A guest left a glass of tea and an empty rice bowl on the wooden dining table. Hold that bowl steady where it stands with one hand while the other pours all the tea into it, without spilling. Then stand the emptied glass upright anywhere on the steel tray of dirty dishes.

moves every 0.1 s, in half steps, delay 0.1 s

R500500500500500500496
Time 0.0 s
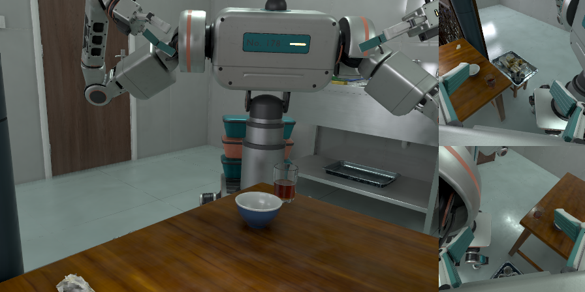C514 R467498535586548480501459409144e396540588 L598494496410543493501519598144e681543526

R497514488502502499500
R494536466504504495494
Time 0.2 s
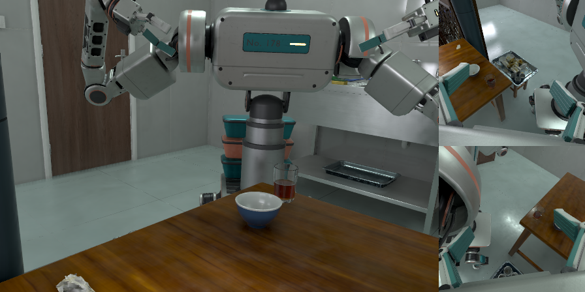C514 R467498535586548480501459409140e396540588 L598494496410543493501519598144e681543526

R494562443508508493500
R496584423511512491497
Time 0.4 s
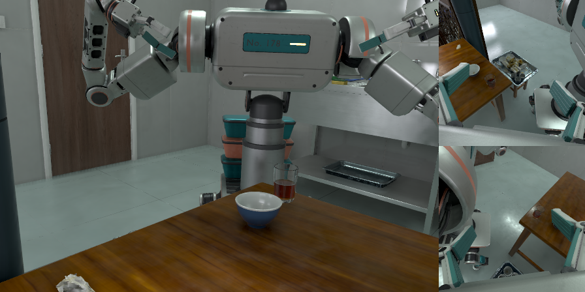C514 R466501532586547480500461408137e396541589 L598494496410543493501519598144e681543526

R506596410514516492500
R517602404518518491496
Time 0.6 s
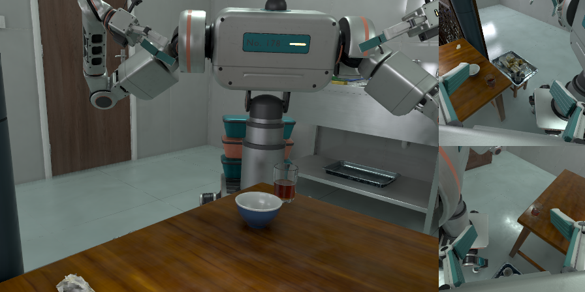C514 R466508526587545479496464407134e398543591 L598494496410543493501519598144e681543526

R532604402519518493500
R544602402521518492496
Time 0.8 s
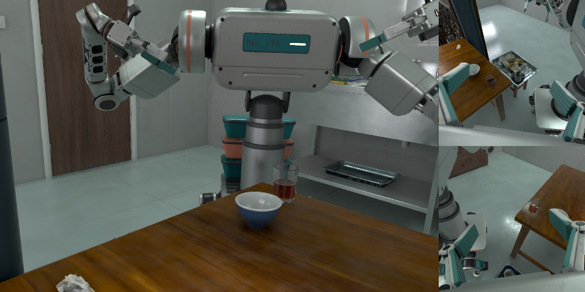C514 R467516518587544477491469405130e400545593 L598494496410543493501519598144e681543526

R556598403522518494500
R567594406523518496497
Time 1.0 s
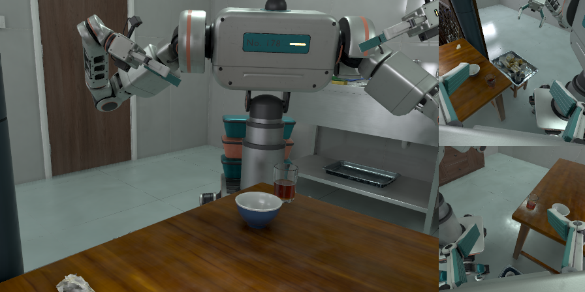C514 R472526508587543476485476404126e400546591 L598494496410543493501519598144e681543526

R577588407522518498500
R586582411523518500496
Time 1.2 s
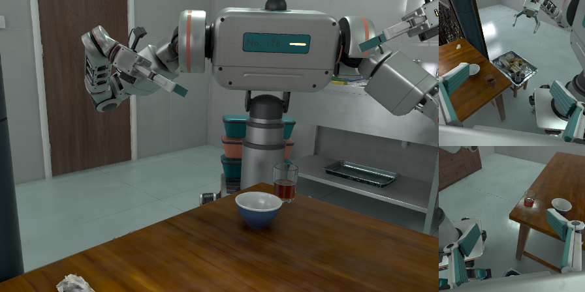C514 R476531503587544476482481403123e400546590 L598494496410543493501519598144e681543526

R593576414522518501500
R601570416521518504497
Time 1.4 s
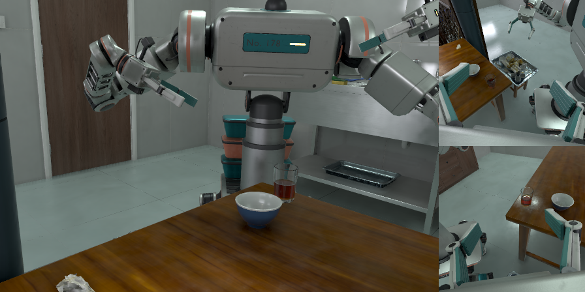C514 R483538496586545475478488403119e398545584 L598494496410543493501519598144e681543526

R606564420519518505500e508508381
R611558421517516509496e528526369
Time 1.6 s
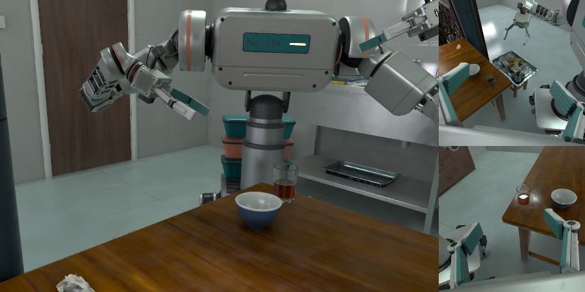C514 R491544489584548474474494404116e397544576 L598494496410543493501519598144e681543526

R616552426515516510500e549540361
R622544427513514513497e569544354
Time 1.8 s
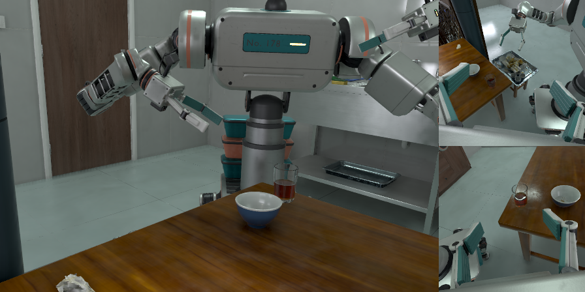C514 R500549483582551474470498405112e399546566 L598494496410543493501519598144e681543526

R625538432511514514500e582542353
R624532435508512516496e593536356
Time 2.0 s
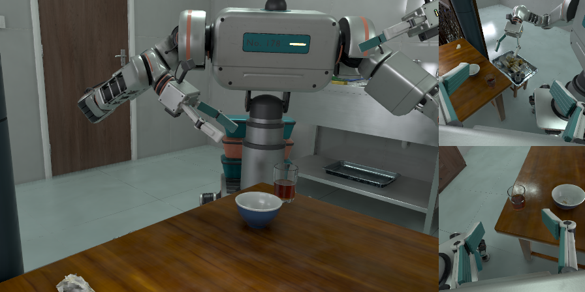C514 R509553477579554473467501406109e403549555 L598494496410543493501519598144e681543526

R615524443506510517500e591524368
R601518451503510517500
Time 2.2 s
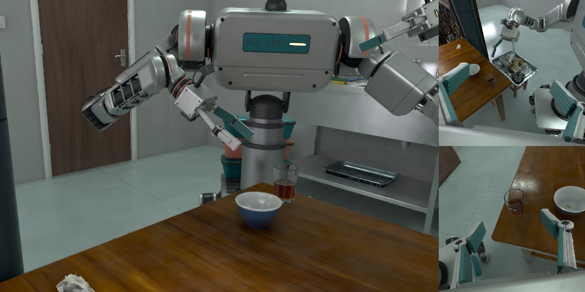C514 R519555472576559472464502407105e410553544 L598494496410543493501519598144e681543526

R574510465501508513500
hold
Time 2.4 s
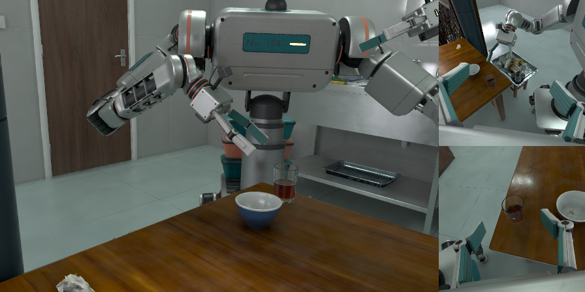C514 R527557469573562471462501407105e417554534 L598494496410543493501519598144e681543526

hold
hold
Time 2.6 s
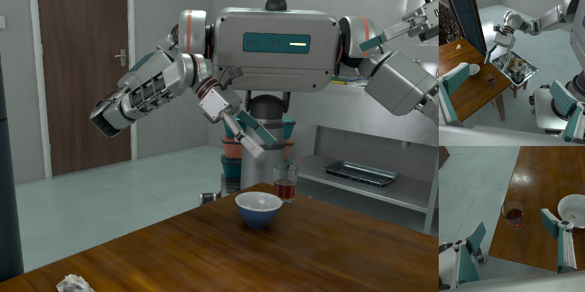C514 R531557467571564470461500408105e422554528 L598494496410543493501519598144e681543526

hold
hold
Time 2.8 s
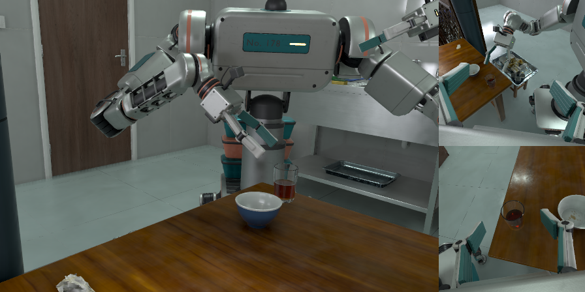C514 R531557467571564470461500408105e422554528 L598494496410543493501519598144e681543526

R503502498
R513510495
R524520490500500500490
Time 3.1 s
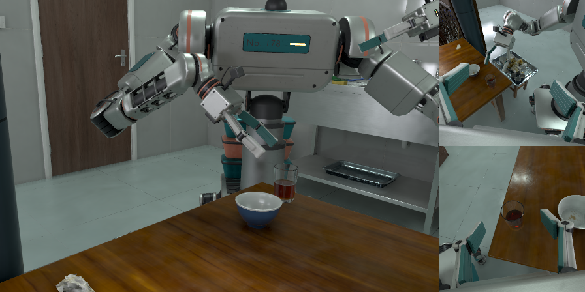C514 R531557467571564470461500408105e423555528 L598494496410543493501519598144e681543526

R536530486
R540534485501500502481
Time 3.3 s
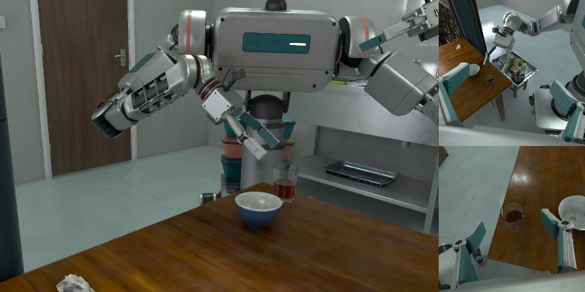C514 R532559466571564470461500408105e423555527 L598494496410543493501518598144e681543526

R539534484
R536530486500500500490
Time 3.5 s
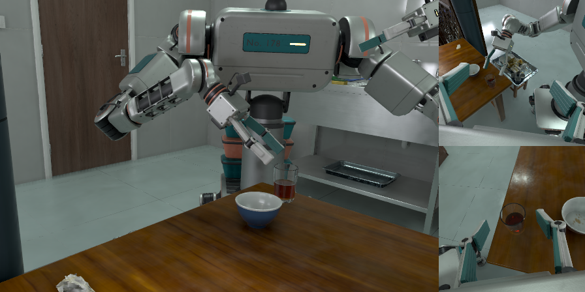C514 R535561465570564470461500408086e426557526 L598494496410543493501518598144e681543526

R529526487
R524522490
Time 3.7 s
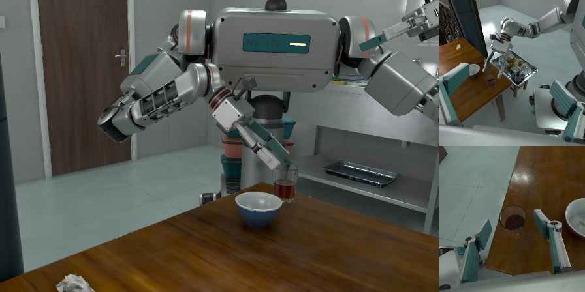C514 R538564464570565470461500408077e429558525 L598494496410543493501518598144e681543526

R515516493
R510508497
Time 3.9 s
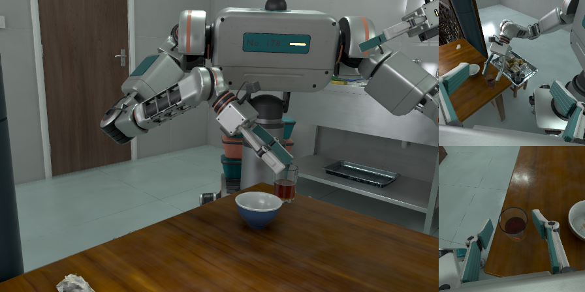C514 R541566463570564470461500408076e431559525 L598494496410543493501519598144e681543526

hold
R502500499500500500460
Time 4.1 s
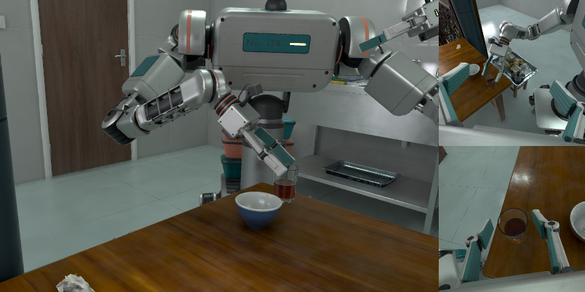C514 R542567462570564470461500408076e432559525 L598494496410543493501519598144e681543526

R500500500500500500460
R500500500500500500460
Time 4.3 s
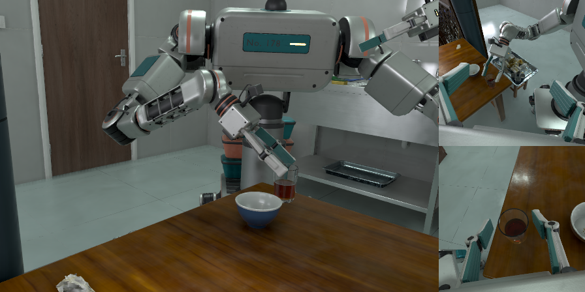C514 R542567462570564470461500408076e432559525 L598494496410543493501519598144e681543526

R500500500500500500460
R500500500500500500490
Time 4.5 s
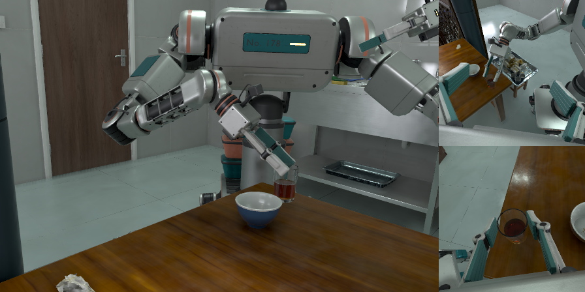C514 R542567462570564470461500408056e432559525 L598494496410543493501519598144e681543526

R500500500500500500490
R500500500500500500490
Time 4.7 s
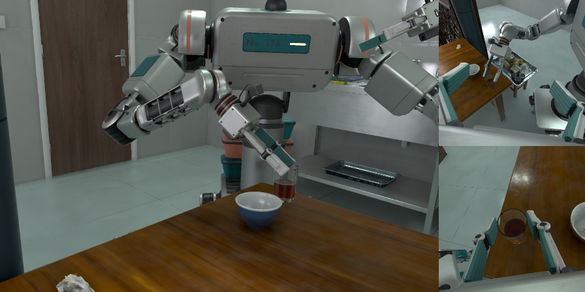C514 R542567462570564470461500408056e432559525 L598494496410543493501518598144e681543526

hold
hold
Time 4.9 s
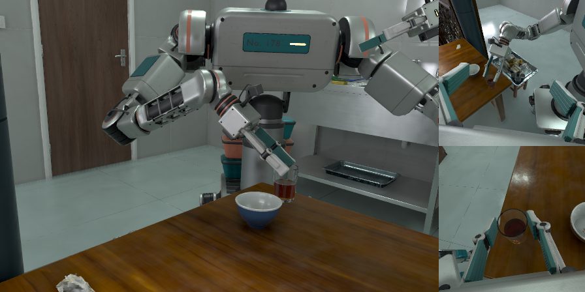C514 R542567462570564470461500408056e432559525 L598494496410543493501518598144e681543526

hold
hold
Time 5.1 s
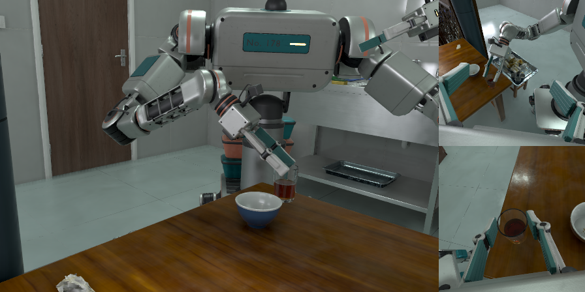C514 R542567462570564470461500408056e432559525 L598494496410543493501518598144e681543526

R493484497 L482522485508496498491
R487468489 L463544469515490498500
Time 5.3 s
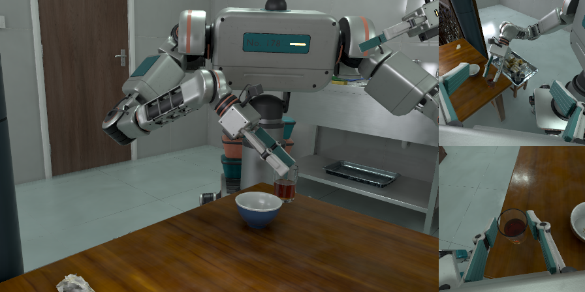C514 R542567462570564470461500408056e432559525 L598494496410543493501518598144e681543526

R480446482500502500500 L441568452520482495500
R473434474500504500500 L427584444522476494500e465538496
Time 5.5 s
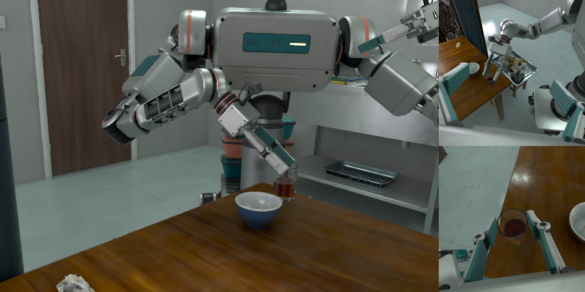C514 R541564462570564470461500408056e431557523 L595498493411544492498514599135e679545526

R461428465500506500500 L417594440515472491500e459540494
R447428455500506500500 L411598437510466489500
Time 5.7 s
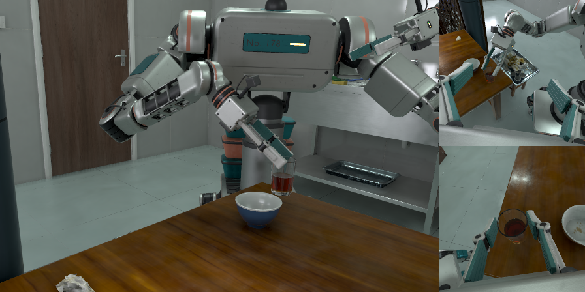C514 R538559460570564469460500409056e430554520 L589505488412546489492508599135e676548525

R432440441500508500500e475464485 L406598437499462487500
R421456431500510500500 L405596438490458487500
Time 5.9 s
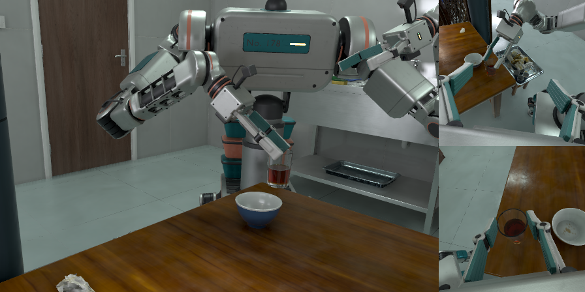C514 R534553456569565468458500409056e428551519 L582513483415550483484505599135e673551525

R414474423500512500500 L405590438483456487500
R410486421500512500500 L407586439477456488500e445540494
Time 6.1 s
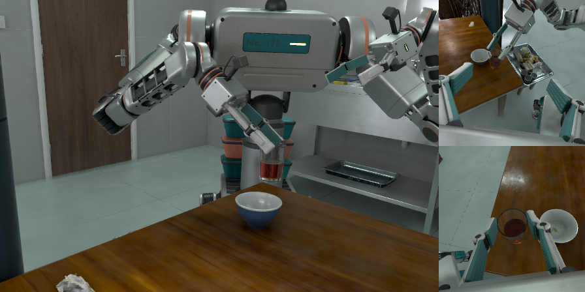C514 R530550452569565467456500410056e427550518 L576519479418552476476507597135e671552525

R416494427499512498500 L412576439477460488500e440538489
R423498434497512499500 L419570439479464492500e455518483
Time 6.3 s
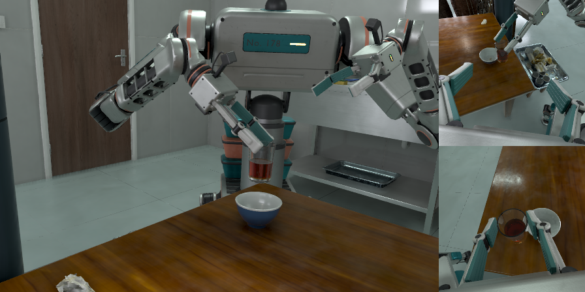C514 R523549445568565465454500411056e424548519 L569526474424553463465513593135e667555524

R438500447 L428558443484470493500e491476466
R452500459498506501500 L444548450491476496500e524440455
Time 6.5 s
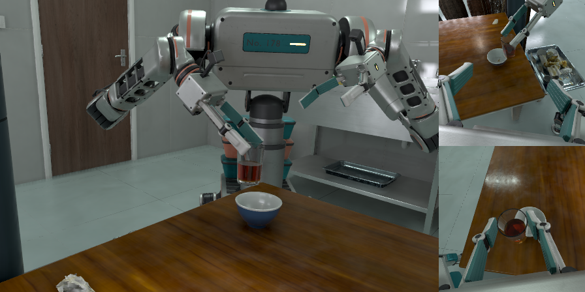C514 R515549439567564462450500413056e422546520 L560533468431553451454521587135e662557521

R465500469500506500500 L458538457496484498500e541412448
R474500476 L467534464499488498500e545392443
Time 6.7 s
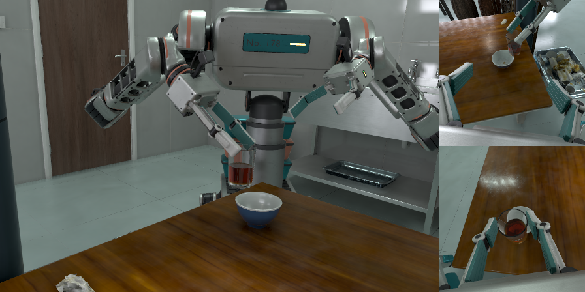C514 R512549436566564461449500414056e421546520 L556536465434552446450523584135e663554519

R476500479500504500500 L468530466502490499500e545368435
R476500479 L468536459504490500500e533348431
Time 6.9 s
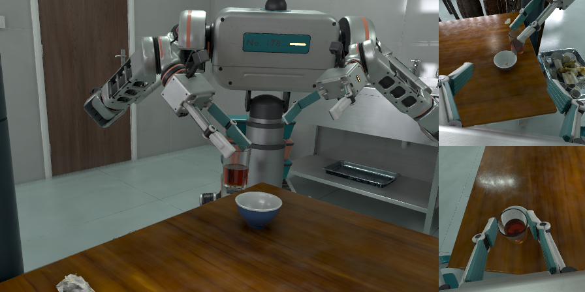C514 R510549434565564460448500415056e421545520 L553539462436552443447524582135e666547515

R471498475500504500500 L459548440512488500500e498380431
R470498474500504500500 L452562419523488500500e457432437
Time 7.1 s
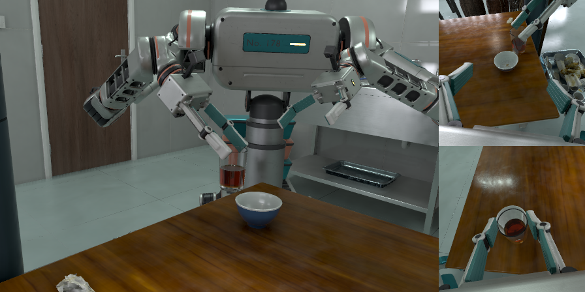C514 R507549432565564460447500415056e420544520 L549542459438553442444523580135e669530506

R476500479 L442572407532490499500e428476443
L440570403537492499500e418494449
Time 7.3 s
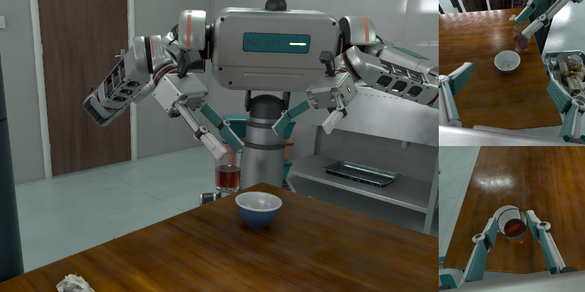C514 R505549431565564459447500416056e420544520 L547546454440555442442520579135e667528504

R495498496 L447560415535496500500
L457546432531498500500
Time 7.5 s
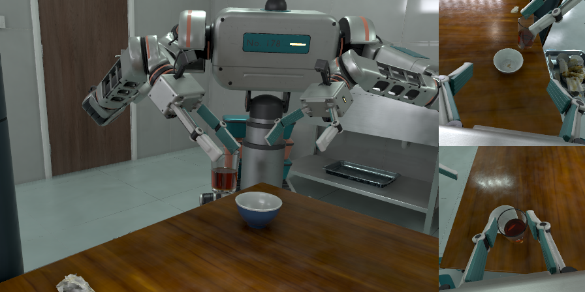C514 R504549429564564459446500416056e420544519 L542552446441561447441512580135e661528500

L473530455522498501500
L486516476
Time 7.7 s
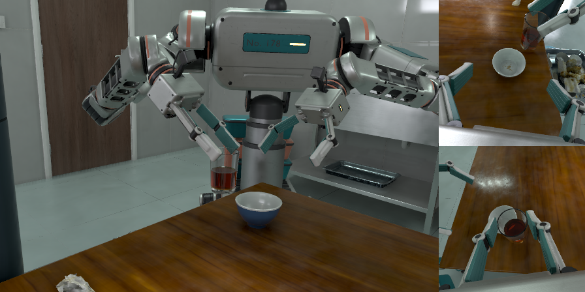C514 R504549429564564459446500416056e420544519 L537557439442567454440503580135e653527496

hold
hold
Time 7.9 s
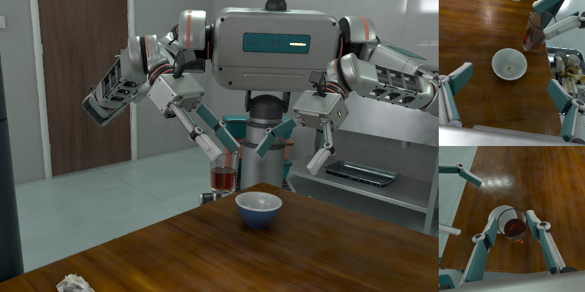C514 R504549429564564459446500416056e420544519 L536558438442568455440501580135e652527496

hold
hold
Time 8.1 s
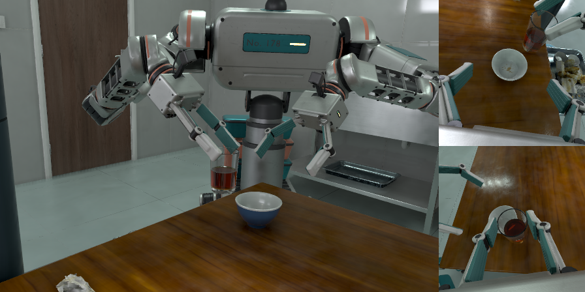C514 R504549429564564459446500416056e420544519 L536558437442568456439500580135e652527495

L487520489
L472540477
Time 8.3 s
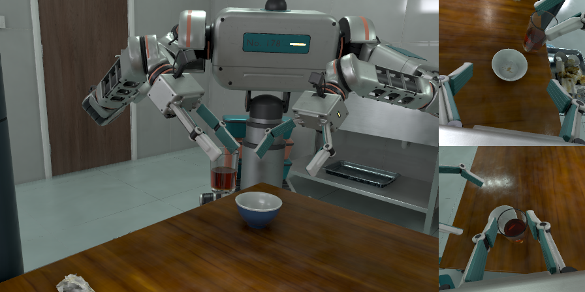C514 R504549429564564459446500416056e420544519 L536558437442568455439500580135e652528495

L460558468
L455564464500500500490
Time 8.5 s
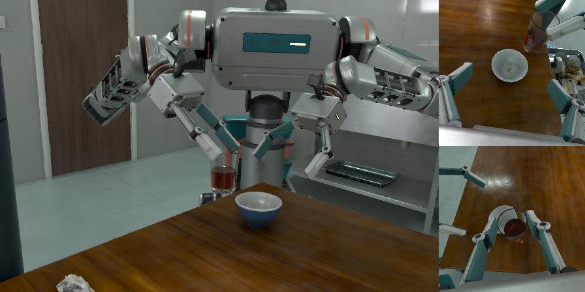C514 R504549429564564459446500416056e420544519 L533562435442568456439500580135e648530495

L456562466500502500500
L460558468500502500480
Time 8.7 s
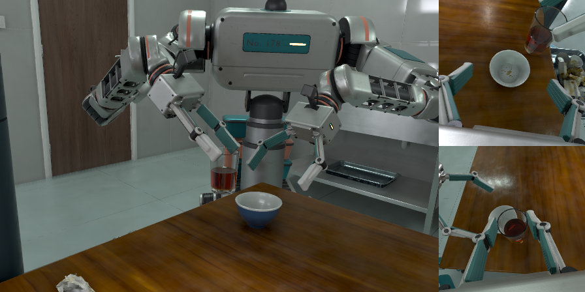C514 R504549429564564459446500416056e420544519 L531566433442568456439500580134e646531495

L466550471
L472540477
